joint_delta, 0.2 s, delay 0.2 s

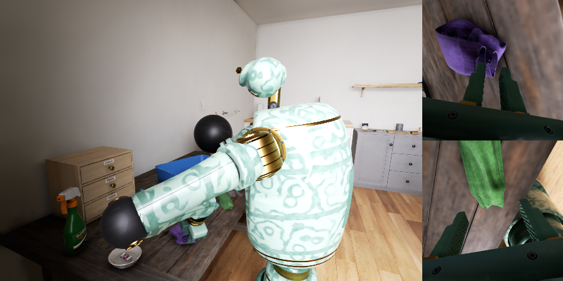R joints 87 58 -100 140 100 -99 170, 320 -214 89, -1 -1 -100, -83 -56 2, 70. L joints 76 54 -113 143 39 -74 -1, 337 133 46, 40 -33 -86, -68 52 -52, 20. Torso joints 277. Base. Camera -47 774 539, 41 -89 -19, -91 -42 0

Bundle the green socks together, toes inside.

L577435535484773393597516 B500500500
